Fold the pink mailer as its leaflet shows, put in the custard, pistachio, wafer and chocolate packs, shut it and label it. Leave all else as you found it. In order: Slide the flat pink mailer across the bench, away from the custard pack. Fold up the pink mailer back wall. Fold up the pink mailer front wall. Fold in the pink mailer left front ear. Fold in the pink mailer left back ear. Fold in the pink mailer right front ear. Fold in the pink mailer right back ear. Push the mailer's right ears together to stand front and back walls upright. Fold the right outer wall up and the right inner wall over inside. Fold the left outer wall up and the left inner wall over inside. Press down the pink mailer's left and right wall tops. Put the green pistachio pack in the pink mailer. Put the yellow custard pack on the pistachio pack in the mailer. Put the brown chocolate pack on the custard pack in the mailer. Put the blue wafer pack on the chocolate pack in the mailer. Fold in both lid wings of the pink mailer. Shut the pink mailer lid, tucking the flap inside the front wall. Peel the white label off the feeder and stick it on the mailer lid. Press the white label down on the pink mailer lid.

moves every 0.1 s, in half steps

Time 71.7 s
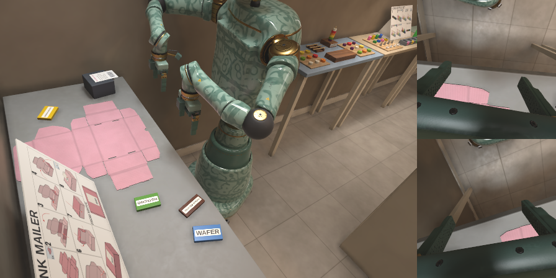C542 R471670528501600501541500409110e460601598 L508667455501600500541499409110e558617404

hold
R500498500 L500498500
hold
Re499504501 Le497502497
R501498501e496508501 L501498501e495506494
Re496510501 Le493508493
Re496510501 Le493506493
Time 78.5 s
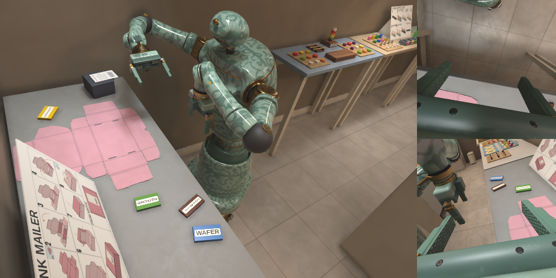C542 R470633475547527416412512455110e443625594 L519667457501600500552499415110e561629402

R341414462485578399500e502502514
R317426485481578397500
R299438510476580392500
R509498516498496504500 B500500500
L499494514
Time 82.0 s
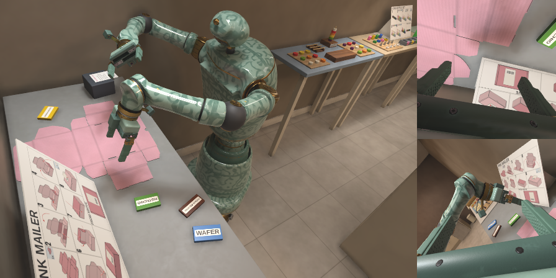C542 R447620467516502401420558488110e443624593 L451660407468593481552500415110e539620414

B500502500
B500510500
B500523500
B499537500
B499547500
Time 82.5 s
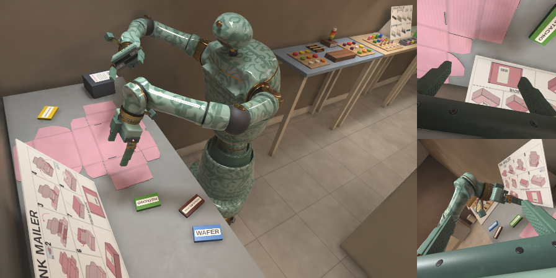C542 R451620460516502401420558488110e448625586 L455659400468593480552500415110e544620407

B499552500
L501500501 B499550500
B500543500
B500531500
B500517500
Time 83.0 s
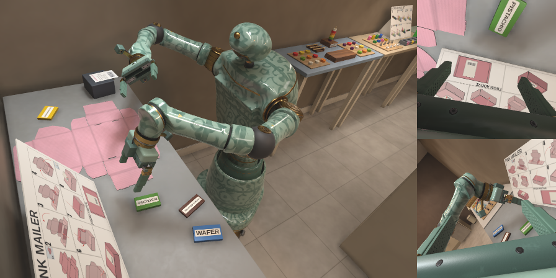C542 R465620438516502401420558488110e461624565 L468660378468593481552500415110e557620386

hold
hold
hold
hold
hold
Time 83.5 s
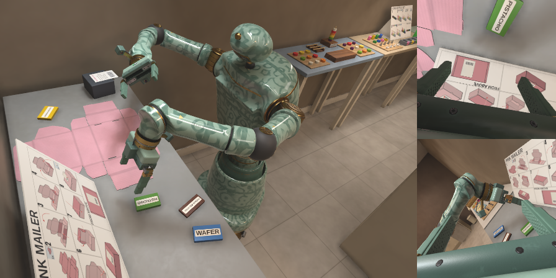C542 R465620438516502401420558488110e462624564 L469660378468593481552500415110e557620385

hold
hold
hold
hold
R500498500
R492494500499504496500
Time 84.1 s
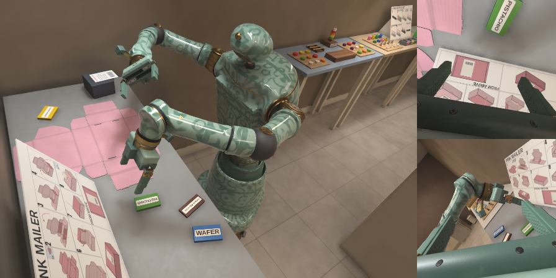C542 R465620438516502401420558488110e462624564 L469660378468593481552500415110e557620385

R480488499498508486500
R465482497497514476500
R448478497494520467500
R431476499492524459500
R415476503490530452500
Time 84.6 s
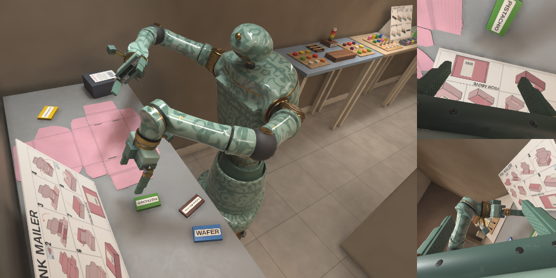C542 R453615437501495400436576496110e462624564 L469660378468593481552500415110e557620385

R401480511489536444500
R386484519487542436500e501496501
R375496527484546430500e499502496
R367510539486550426500e500494494
R367524550484552422500e502490496
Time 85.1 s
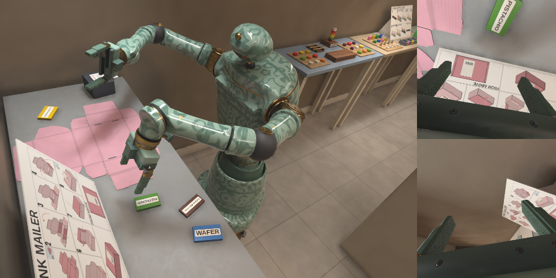C542 R421614443459495409491600499110e462622563 L469660378468593481552500415110e557620385

R375538562483554420500e500494494
R386554574483558420500e502490496
R399566583483560420500
R422574586484558422500
R444578587487558422500
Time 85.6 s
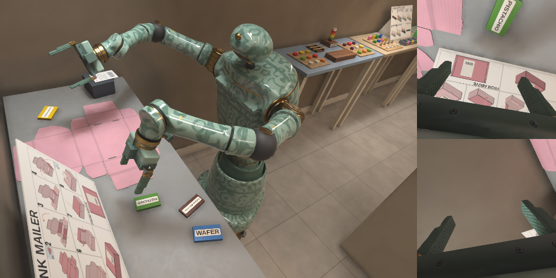C542 R392629463426528439554579470110e462621563 L469660378468593481552500415110e557620385

R464580588489556423500
R486576582490552427500e503486497
R504570572491550432500e503486494
R519560564494546438500e502488496
R529550555495538445500e502490496 Le500500500
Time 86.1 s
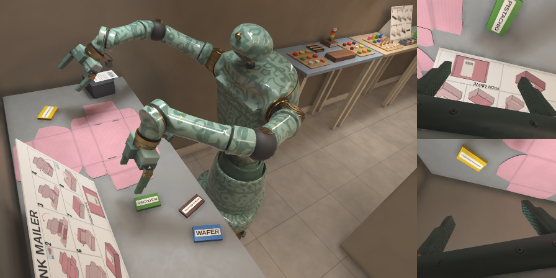C542 R390649484437571469567531433110e463618562 L469660378468593481552500415110e558620385

R532540546496532449500
R535530538499528455500
R534520528498522463500
R530512521500518470500
R523508516499514476500
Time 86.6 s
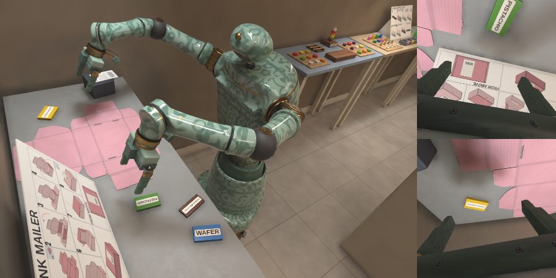C542 R398657493462590479555505417110e463617561 L469660378468593481552500415110e557620385

R517506512499508484500
R511502506500504492500
hold
hold
hold
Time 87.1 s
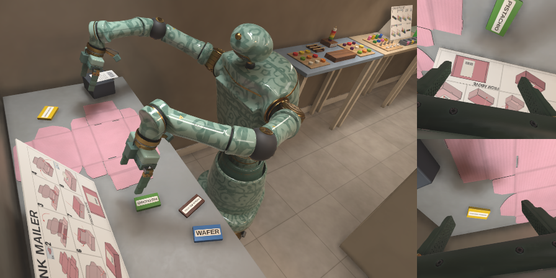C542 R400658495468593481552500415110e464616561 L469660378468593481552500415110e557620385

hold
L497498506
L481494523499500501500e477504513
L457490554496502501500e452512531
R500500503 L438490583e427522551
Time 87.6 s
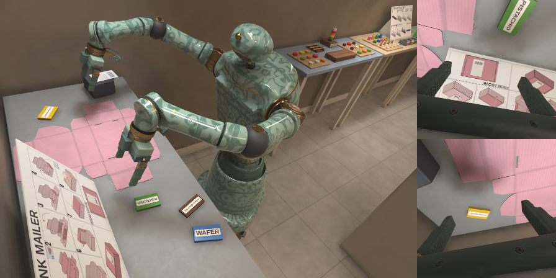C542 R401658495468593481552500415110e464616561 L462658386467592479551499414110e552621388

L433494601e418530565
L443502603503498500500e430532565
L460506583503498500500e447526555
L480506552503498500500e469518534
hold
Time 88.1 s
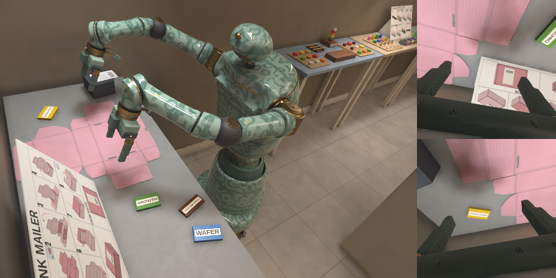C542 R400658495468593481552500415110e464616561 L450659406468593481552500415110e536628403

hold
hold
L501498501
R497508500499500501460 L499508499499502501460
R483544499497502503460 L492542486497502503460
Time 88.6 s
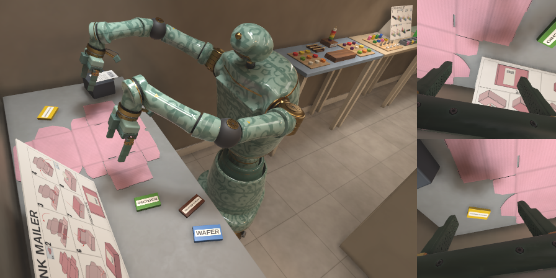C542 R400660495467592480552500415083e463617561 L450660406467592480552500414092e536628403

R469582499496504507460 L484578474497504506460
R459600497496504507460 L474594469496504507460
R458596493496504507460 L473594471494504508460
R458592487497502506469 L470588473497502506461
R461584484497500503500e491544464 L470580473
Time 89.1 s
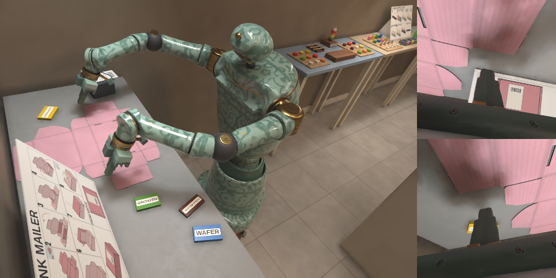C542 R389686493463590479549500413000e460630558 L443685398462590479549500413000e536643402

R476550489 L479546484499500501500
L493514496
R503494500
hold
hold
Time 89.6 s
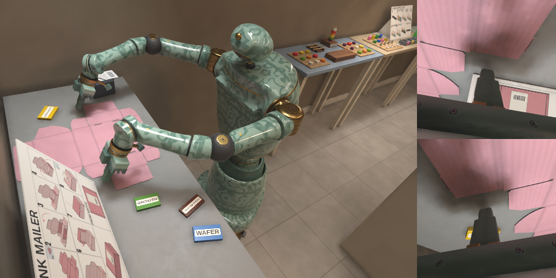C542 R387690492462590478549499413000e459633555 L441689397462590478549500413000e534646405

R500502500 L500502500
R503514500 L503510503
R503528500 L504522504
R504528502 L507526504
R510518505 L511518506
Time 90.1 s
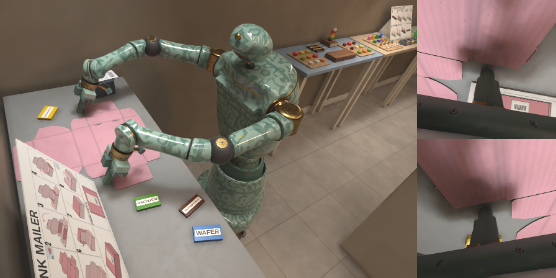C542 R387695492462590478549499413000e459635555 L442694397462590478549500413000e534648404

R528508515504500496500 L529506517503500494500
R547508527507500490500 L550506527506500489500
R558508533508498485500 L560506532509500486500e525498466
R561510533509498483500 L564504533509498486500
R561510531509498483500e507484531 L564504531508498485500
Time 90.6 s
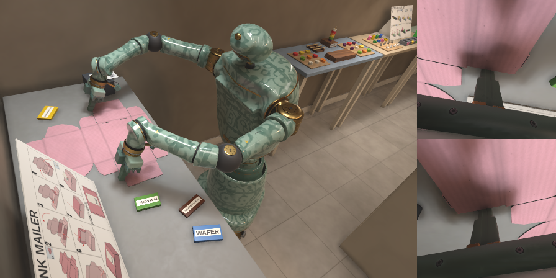C542 R399695498470593482550499413000e460633563 L455694404470594483550500413000e540648396

R563510529509498483500 L565504529508498485500
R564510528512498483500 L567504528509500483500
R566510526512498483500 L567504525509500483500
R567510522509498483500 L567504522509498486500
R569510521509500483500 L569504521509498486500
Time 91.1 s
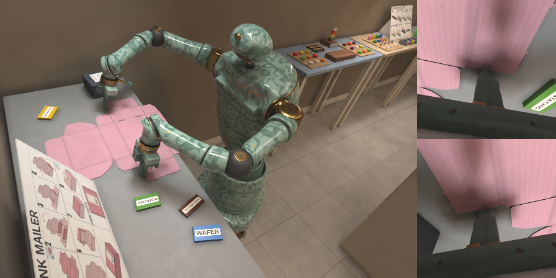C542 R414695504481598488551500414000e462629570 L471695410481598489551500414000e547646389

R572510518510500485500 L573504520509500483500
R572510518509498483500 L570504517508500485500
R553510516508498488500 L550504513505500490500
R532510514 L529502511
R518510508 L515502508
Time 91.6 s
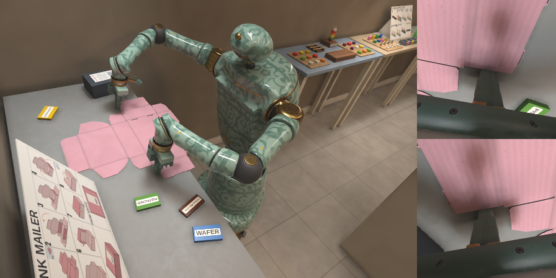C542 R426695507488599493552500414000e464628574 L484695414488599493551500414000e554645384

R508510506
hold
hold
R529482490500500497510 L493472484
R555456476500500500520 L484444468503500500500
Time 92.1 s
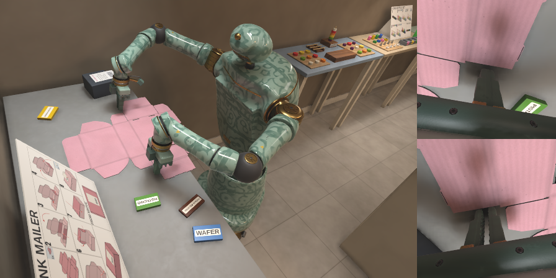C542 R430693505489599493552500414020e464627575 L483691411489599494551500414000e554643384

R569450463498500504500 L483442470513500505500
R581468455497500506518e502466485 L484462480524502511500
R587486449496500507500e502466476 L481484488528502515500
R592494447496498507517 L482494495532502517500
R595496447494498505500 L483498499533502518500
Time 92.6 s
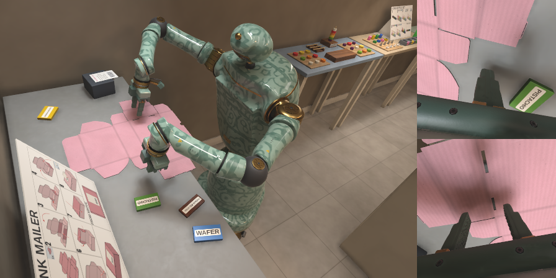C542 R452686492483598490552500415055e465618569 L478684408479596518549526417000e558645381

R595496447494500505517 L482500501533502518500
R597496445496500507500 L482502501532502517500
R595496444496500507517 L483502499533502515500
R590502447494500505500 L484500501535502517500
R584514446494500505500 L484500501533502518500
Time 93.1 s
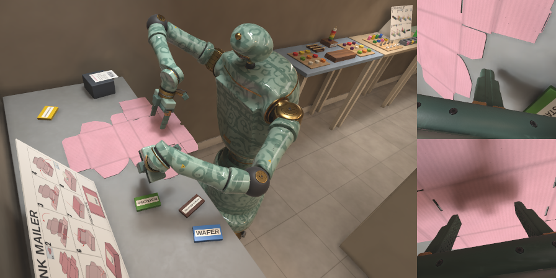C542 R477686477476596485552500414089e465610551 L473685408466581547541558429000e562654380

R576532446497500506500 L483502499532502517500
R564544449497498503500 L482502501532500517500
R538538467 L482502501535500517500
R513524491 L483502502535502517500
R501518501 L483500505532502517500
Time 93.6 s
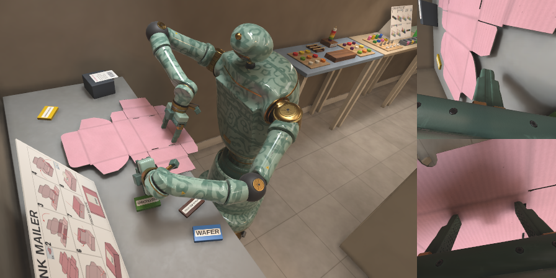C542 R488695468474595484552500415089e468610532 L468685408456556570529583451000e562664382

R500520503500500500500 L481502506531502515500
L474510527519502509500
L466518551507500504500
R497510503 L462518565
L459512568503500503500
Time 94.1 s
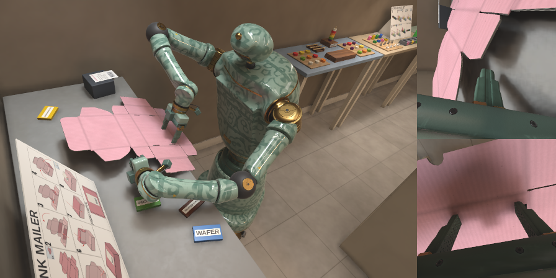C542 R489696468473595483552500415089e468611531 L459688420454544577523590462000e556671389

L461506567506500503500
R497508503501500499500 L464504561506498503500
R496502501497500506500 L476500539
R493492498492500512500 L492498515501500501500
R482478484488500519500
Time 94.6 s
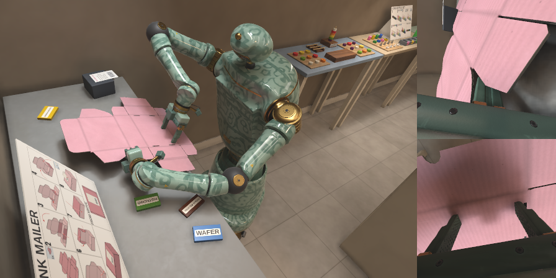C542 R488694467467592479552500415089e468610530 L453689430452541578521591465000e551673395

R474470469485500525500
R469476463483500526500
R467484462483500526500
R469492461482500528500
R472498464483500529500
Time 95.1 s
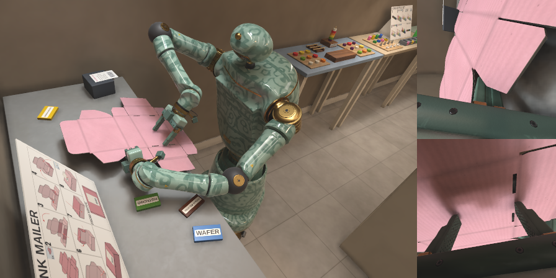C542 R479690457445577466552500415089e471608524 L453689430452541578521591465000e551673395

R484508480483500529500
R497516494483500526500e503530462 L500498500
R501522499490500515500e492540477
R501524501e489536491 L500496503501500501500
R501520501e492526497 L504480504512500508500
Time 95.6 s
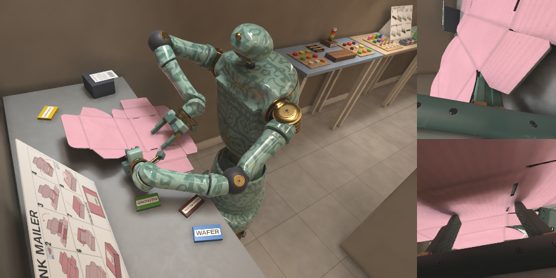C542 R478692455434563459552500415089e472613517 L453689430452539578520592466000e551674395

L511464506524500514500e519520496
L526448514526500517500
L546434526523500516500
L562448538515500510500
L571462544
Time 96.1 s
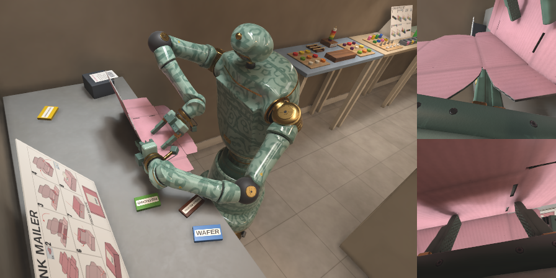C542 R478692454434562459553500415089e472614517 L465676437448519583509598484000e562681391

L568482543504502502500
L561496542
L548508534499502499500
L539518527495502494500
L523514516
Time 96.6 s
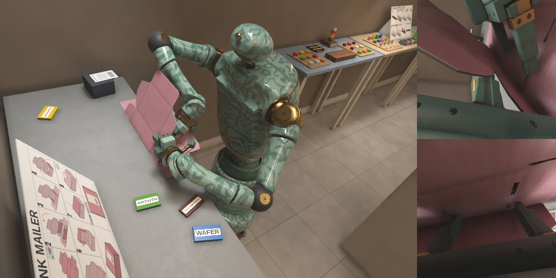C542 R478693455434563459552500415089e472614517 L478677445448521583511598482000e575684386

L504504504
L475490485499502499500
L446480468496502498500
L425492455
L417512449499500499500
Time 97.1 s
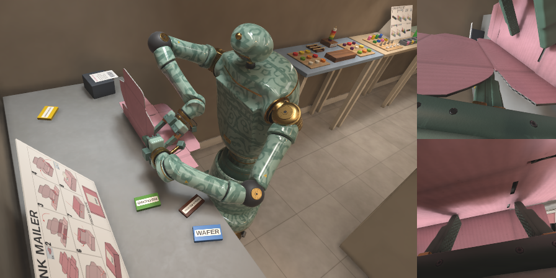C542 R478693455434563459552500415089e472614517 L466675438449522583511597481000e566680388

L426540444495500494500
L440556447488500492500
L466542466
L488518487494498497500
hold
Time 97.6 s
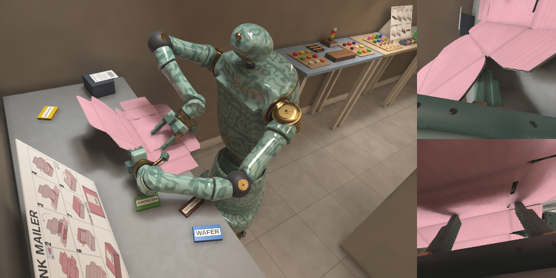C542 R478693455434563459552500415089e472614517 L456683429450529582515596475000e554676393

hold
L500500500500500500500
hold
L515496481
L543492444
R500512503507500490500 L565488423
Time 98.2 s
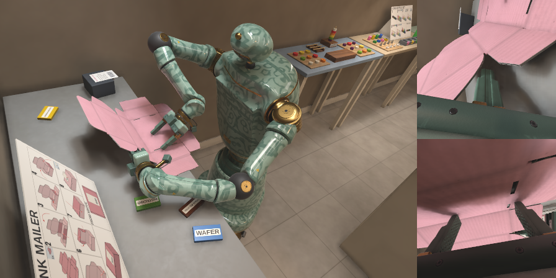C542 R478693455434563459552500415089e472614517 L460683424450529581515596475000e558676390

R500512503513500479500 L575488428
R498512504519500471500 L577490453
R498512504521500467500 L583494480
R500512503521500467500 L589496513e593508471
R500512503520500468500 L592498540
